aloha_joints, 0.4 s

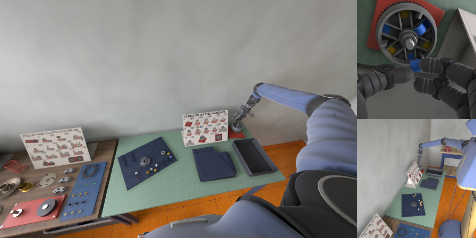R joints 69 65 -87 55 -66 13 -14, 758 -799 931, 12 19 -97, -11 98 17, 3, tips 0 -16 159, 15 13 161, -15 7 159. Torso joints 914. Base. Camera 136 -35 1734, 69 -21 -69, -29 -96 -1
[1.205, 1.136, -1.524, 0.967, -1.153, 0.235, -0.251, 0.02, 0.000, -0.016, 0.159, 0.015, 0.013, 0.161, -0.015, 0.007, 0.159, 0.914, 0.000, 0.000, 0.000]

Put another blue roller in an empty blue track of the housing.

[1.199, 1.129, -1.525, 0.959, -1.146, 0.235, -0.253, 0.00, 0.000, -0.012, 0.157, 0.015, 0.007, 0.158, -0.015, 0.007, 0.159, 0.914, 0.000, 0.000, 0.000]
